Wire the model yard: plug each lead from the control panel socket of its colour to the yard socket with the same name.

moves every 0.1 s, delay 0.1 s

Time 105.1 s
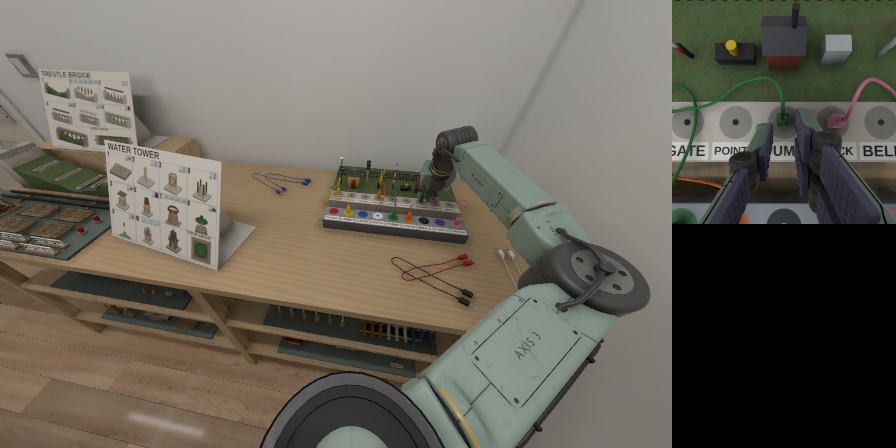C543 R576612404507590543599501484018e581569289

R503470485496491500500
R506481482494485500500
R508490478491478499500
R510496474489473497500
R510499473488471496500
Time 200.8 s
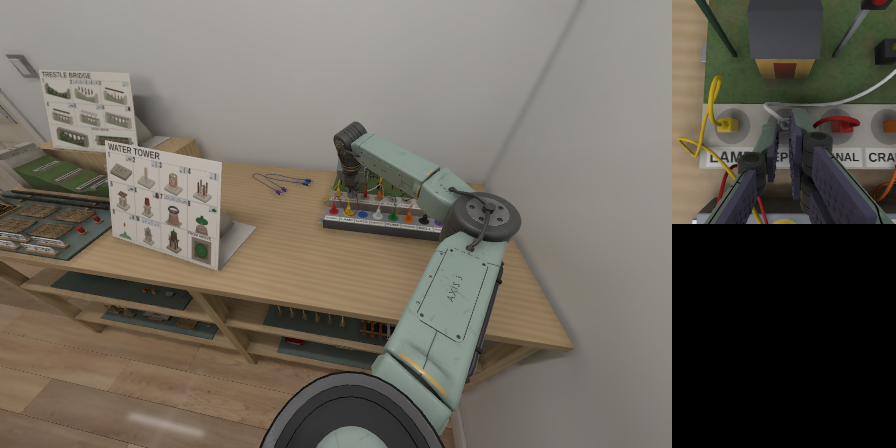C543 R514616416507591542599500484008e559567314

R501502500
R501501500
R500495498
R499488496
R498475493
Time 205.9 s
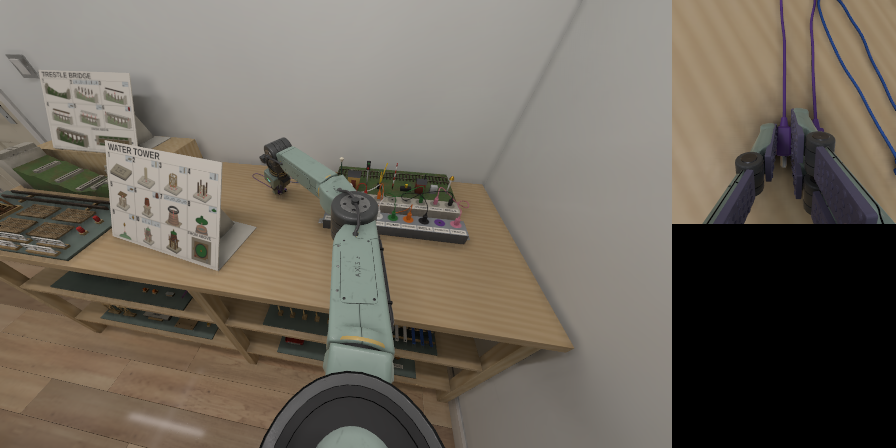C543 R441629436474585545567482572011e510580334

R505475488
R507461481
R510452475
R511449470
R514451464499500500500
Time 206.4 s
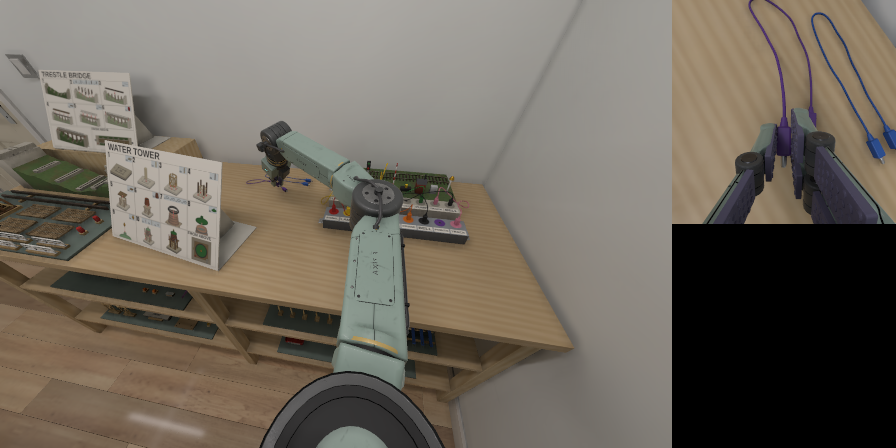C543 R445612427474585546567482572011e520572332

R516455458
R517460455e536480484
R517461453
R517462453
R517462453
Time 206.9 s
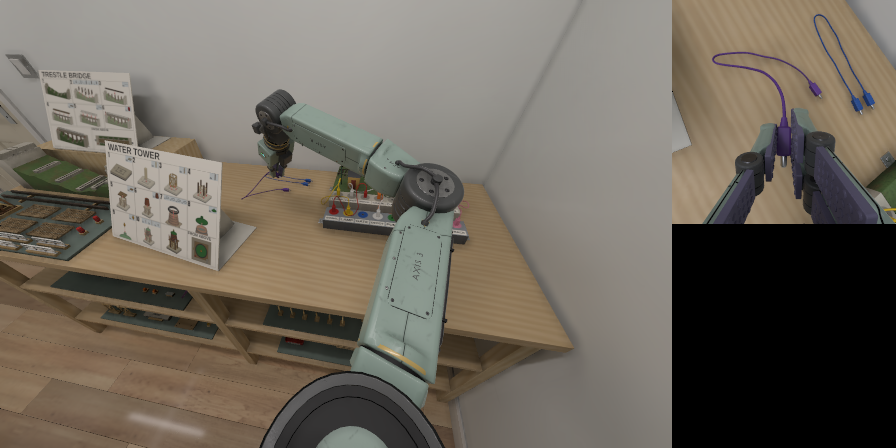C543 R453591404473585546567482572011e538560325

R517461452
R518461452
R517462453
R517463454e520486478
R517462453e517497485
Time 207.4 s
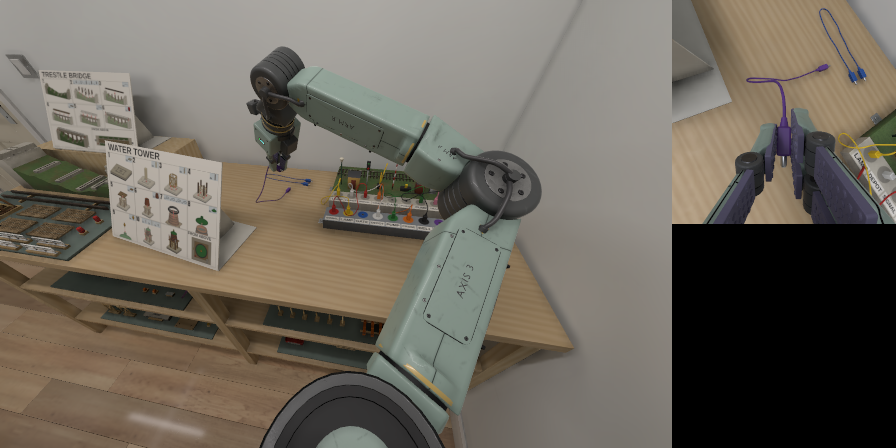C543 R462571380474585546567482572011e553549312

R517462454e515498486
R518461453e514490482
R518462453
R517462452
R517464454
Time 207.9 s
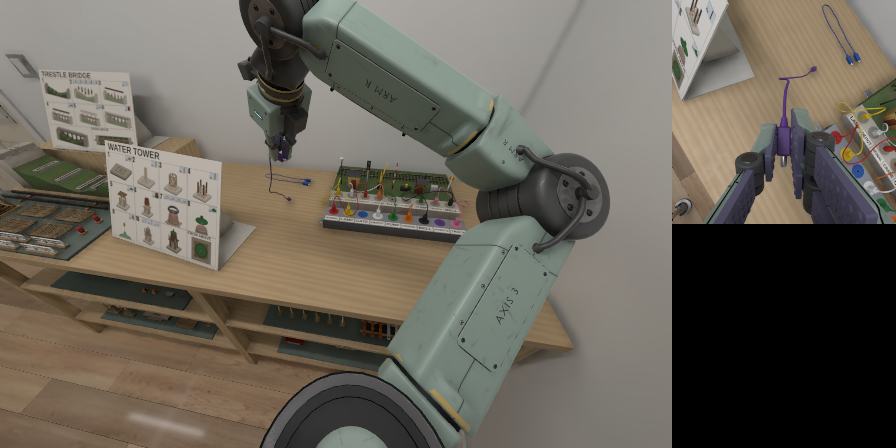C543 R472551355474585546567482572011e562544302

R521471458
R527483463499499500500
R536504473499498500500e528515474
R543522483499497500500
R548532488499497500500
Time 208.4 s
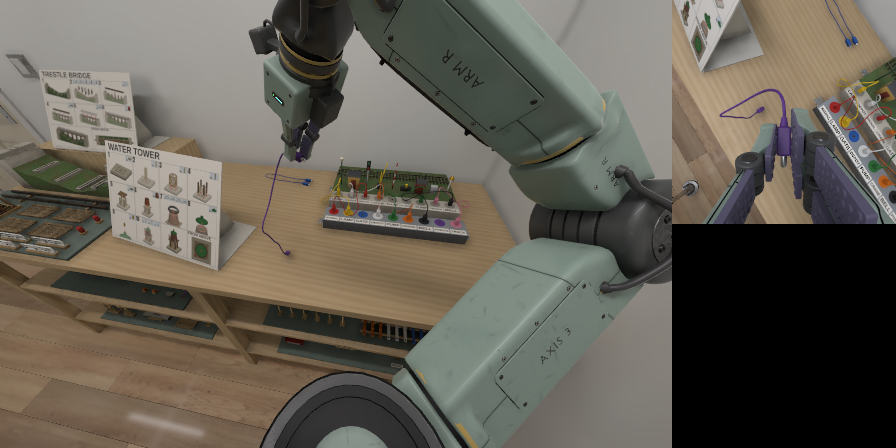C543 R486544337473585545566482573011e571543290

R549535490499497500500e535546467
R550537490499496500500e533539452
R551537490499496499500e529540449
R550536490500496499500e521547458
R549537490500496500500e515545456
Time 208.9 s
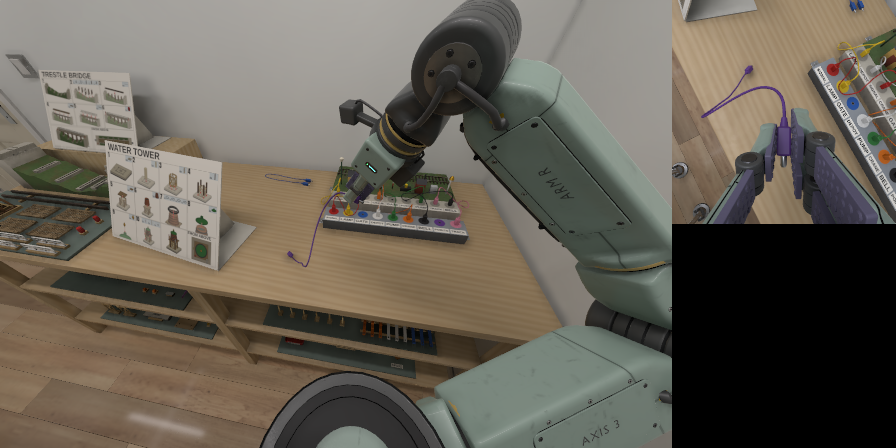C543 R512563332470585543561482577011e589565270

R549537490499496500500e511539451
R550537489499496499500
R550538490500496499500e502538452
R549537491500496499500e498532455
R550536490500497499500e495528457
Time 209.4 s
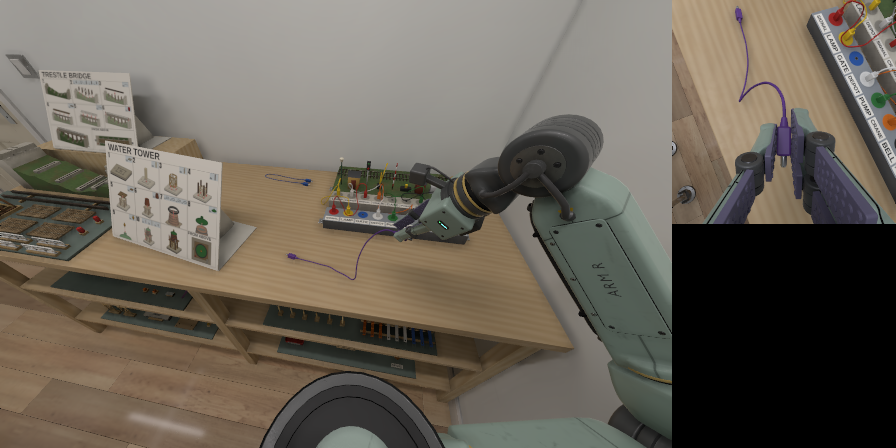C543 R538583326466585541555482582011e594588246

R550536490500497499500e493523459
R550537490499496499500e492523465
R549536490499496499500e491517470
R549537490500496499500e491511473
R550537490500496499500e491513478
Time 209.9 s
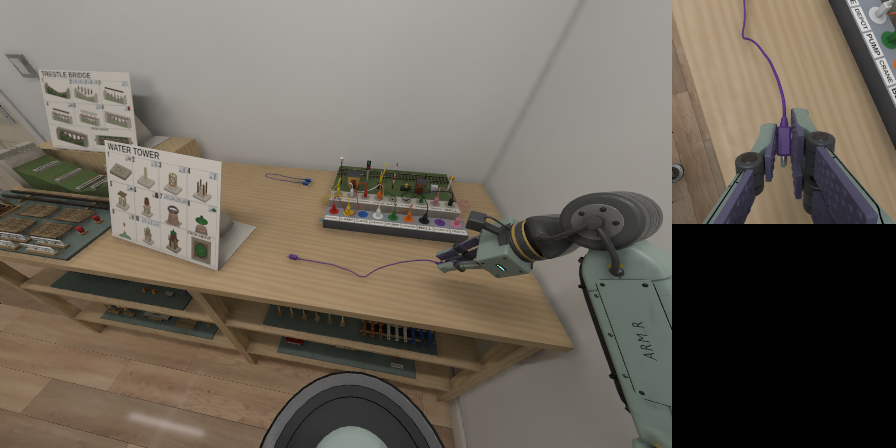C543 R564602321464585538549483586011e590602226

R548538491500496499500e492517486
R544539492500496500500e494506485
R534541493500497499500e494504486
R523539495500498499500
R509529499
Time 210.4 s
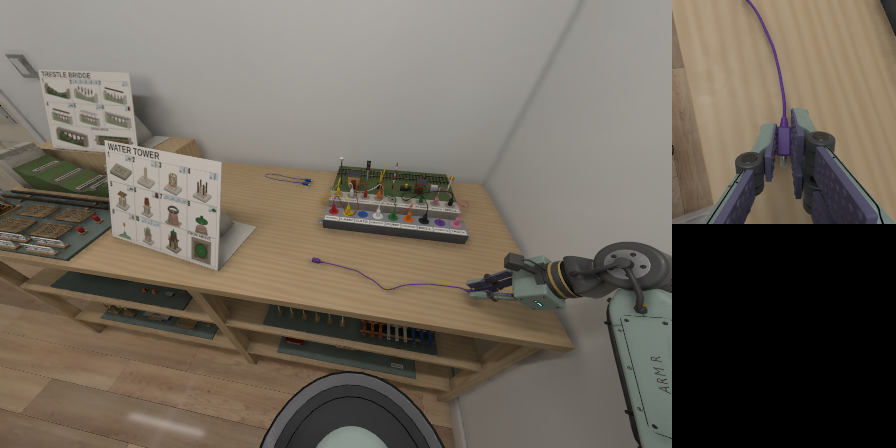C543 R586622317461585536543482589011e586607217

R503518500
R500507500
hold
hold
R500500500
R500500500500499500510
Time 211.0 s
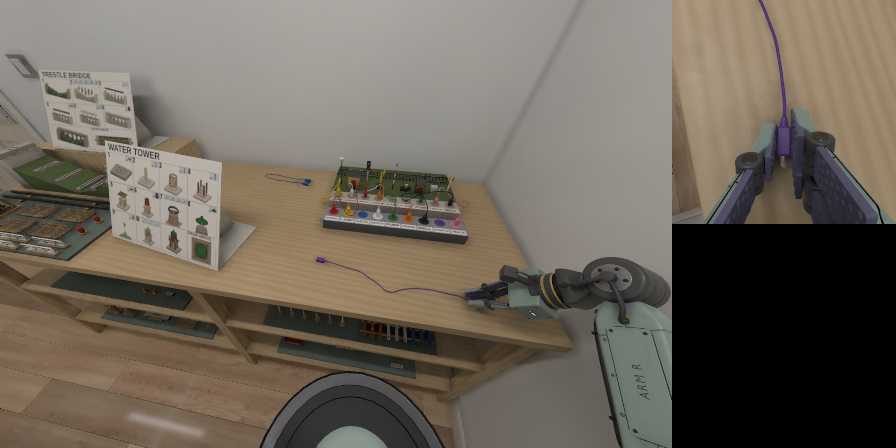C543 R587629317461585536542482589011e584611216

R500500500500499500507
hold
hold
R500499500
R502495499
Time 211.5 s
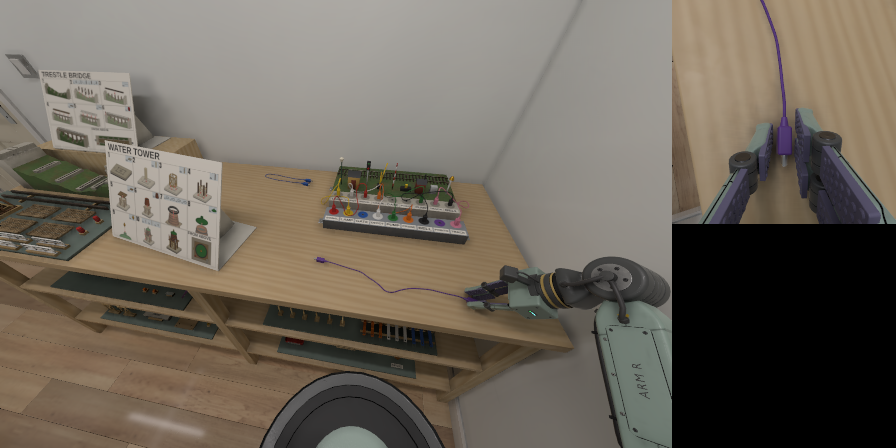C543 R587629317461585535542482589018e585611216

R504489497
R506479494
R507471492499501498500
R505472495497502494500
R500480499494502489500
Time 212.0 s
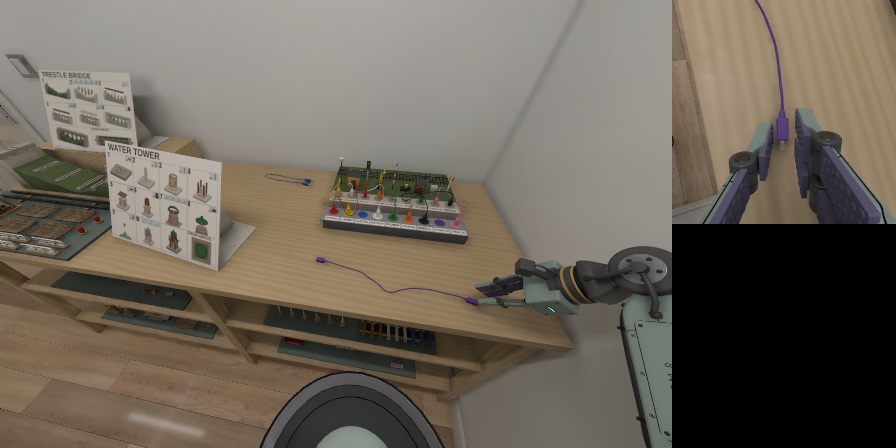C543 R590620314463586535542482589018e586606215

R495487503490503483500
R492492505488504479500e509453506
R490495506487504476500e509441509
R491496506487504475500
R490497507487504475500e505448528
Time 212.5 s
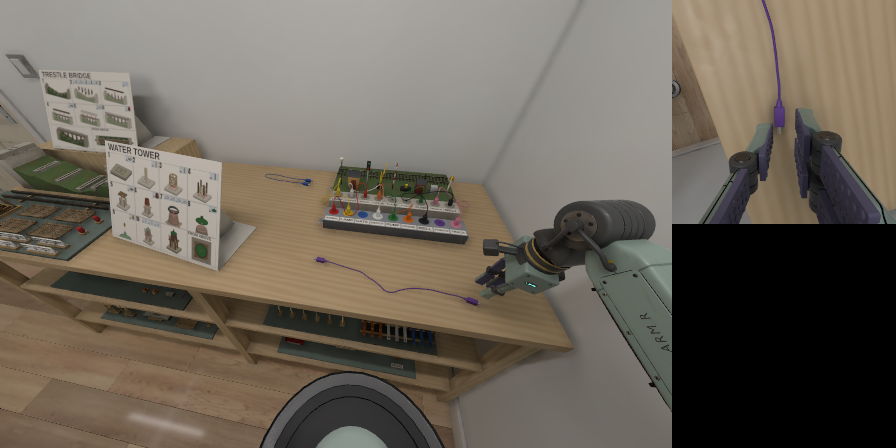C543 R587614316498598518542485589018e591584219

R490498507487504476500e500438533
R491499506488504477500e497443536
R493499504490503481500
R495499503494502487500
R497500502496501493500
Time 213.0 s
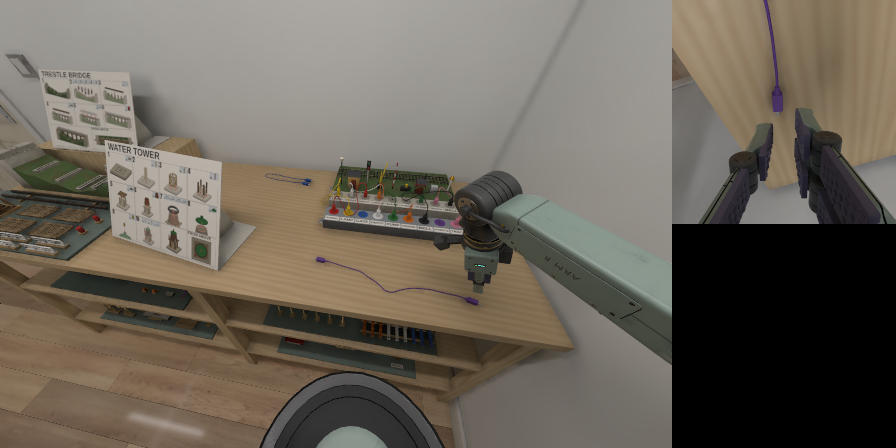C543 R582613319537593496542487590018e591558235

hold
hold
hold
R500502500500500497500
R499506500500501493500
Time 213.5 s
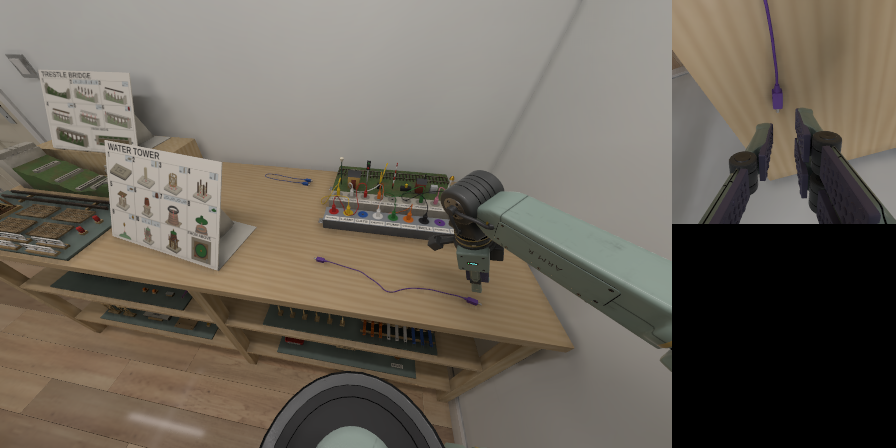C543 R582613320541591494542487590018e590555239

R498514500498503485500
R498521500497504479500
R498524501497504477500
R498522500498504480500
R499520500499502488500
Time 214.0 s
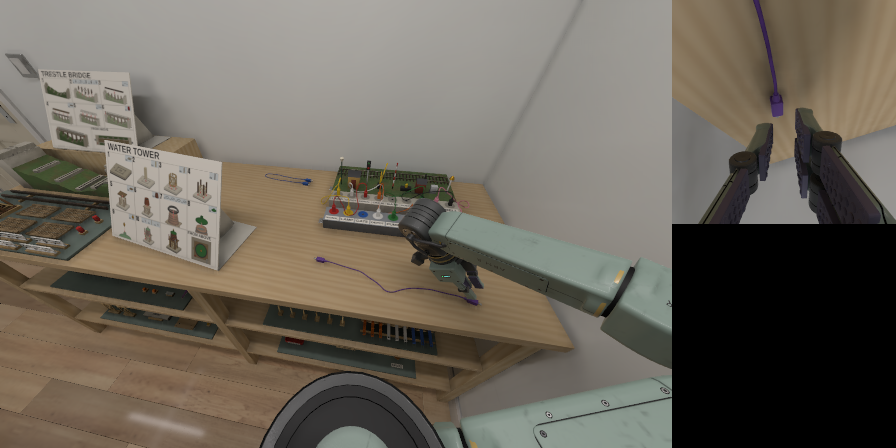C543 R581622320566574488541477588018e589552252

R500517500500501495500
R502511498
R504506498
R506503497
R506503497500500501482
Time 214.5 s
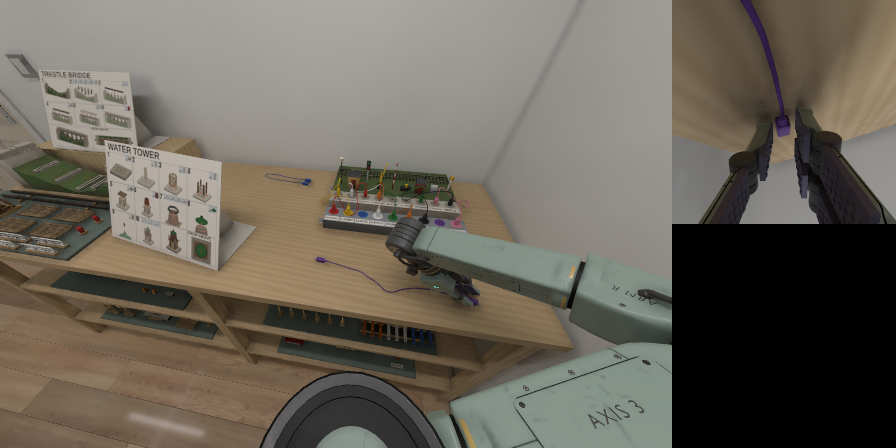C543 R582629319572568487541474587018e589554260

hold
R501500499500500500500
hold
hold
R500501500
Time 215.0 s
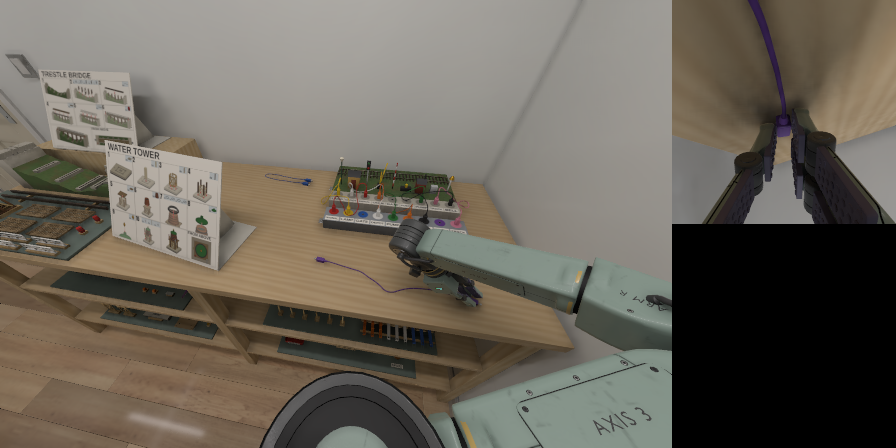C543 R583629318572569487541474587011e589554259

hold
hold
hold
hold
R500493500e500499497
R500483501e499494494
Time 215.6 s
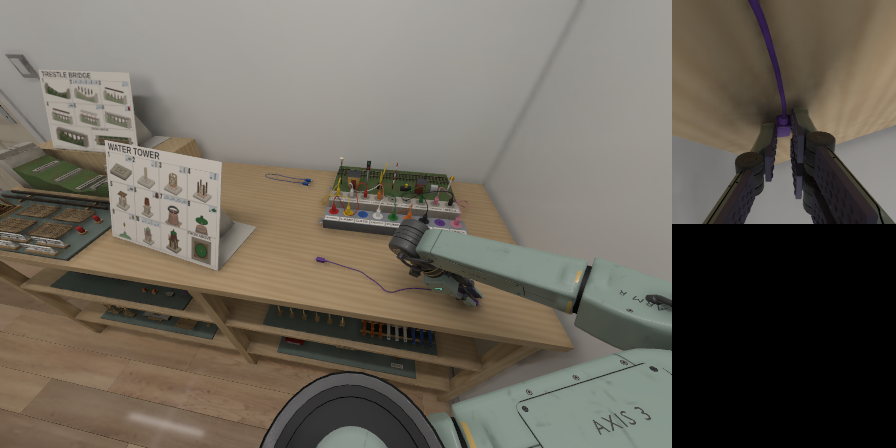C543 R583629318572569487541474587011e589554259

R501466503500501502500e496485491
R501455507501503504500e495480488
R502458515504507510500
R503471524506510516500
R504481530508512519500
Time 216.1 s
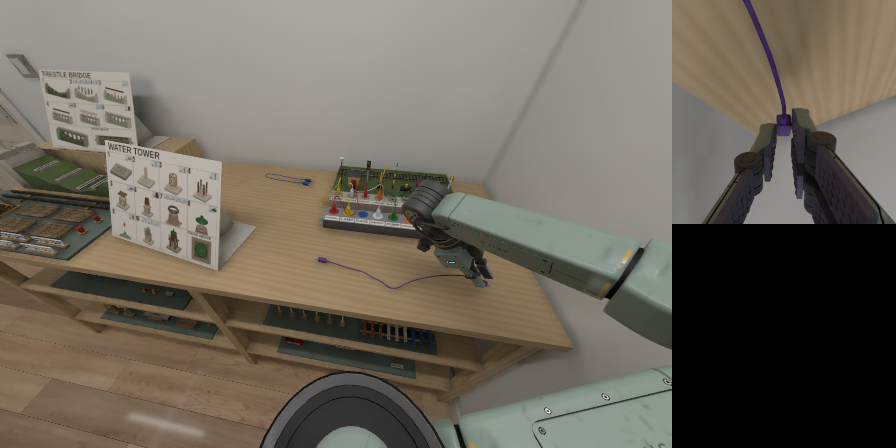C543 R583611323563576485549476583012e587548254

R503484533511514520500
R503485533513515520500
R503486533515515520500
R503486533517516518500
R503487532518516517500
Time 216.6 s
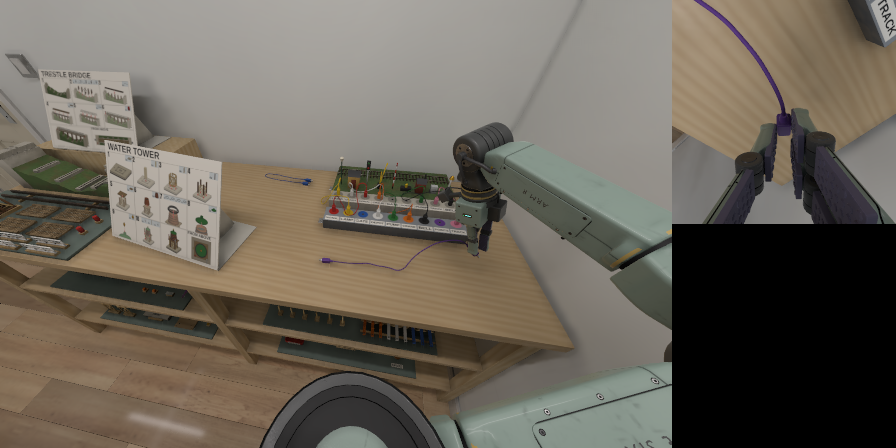C543 R585603340527596492576483562011e589554257

R502487531519516516500
R502488531520517515500
R501491531521517513500
R500495531522517511500
R500499531523518510500
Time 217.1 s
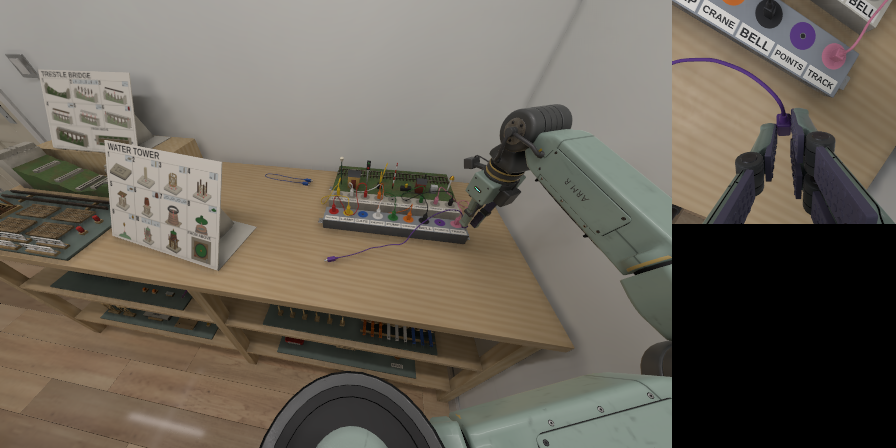C543 R586597356503598522594490531011e591562257

R500501531524519508500
R499503531524518506500e505529487
R498503531524518504500e504531489
R497505529523517503500e503528491
R497508524519515502500
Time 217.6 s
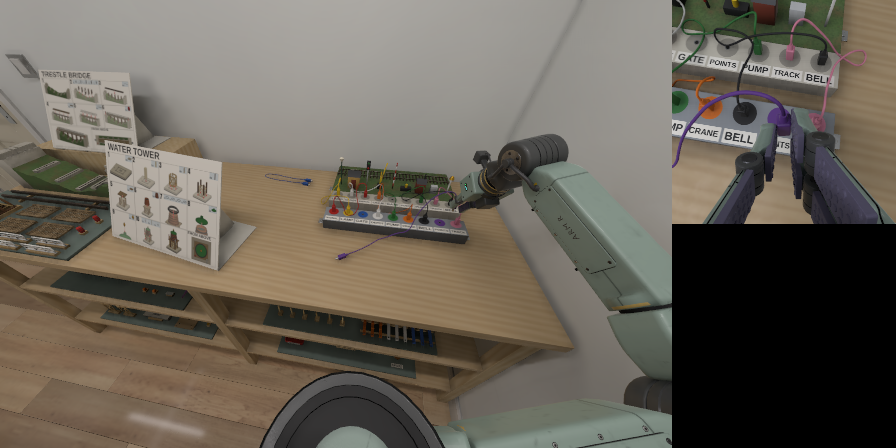C543 R585598373505580559600497496011e594575252

R498516514512509500500
R499524507506504499500
R499522502503501500500
R499515500
R500508499
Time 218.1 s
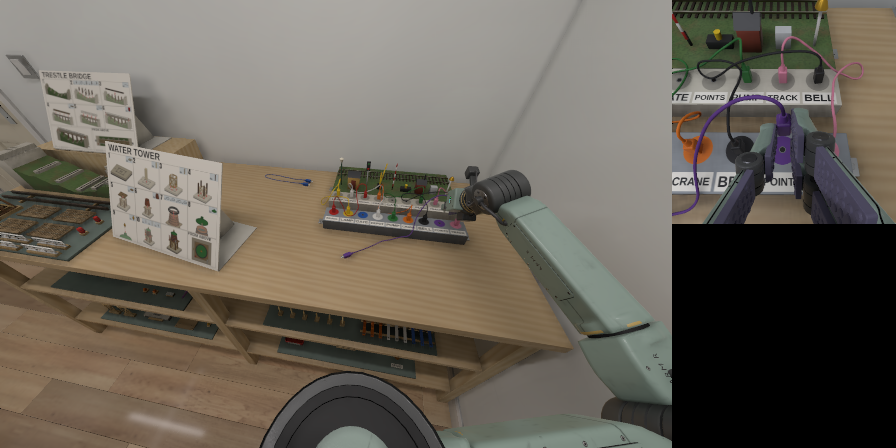C543 R585607378511570570599500484011e594586249

R500503500
hold
hold
R500507499
R499515498
R499520498
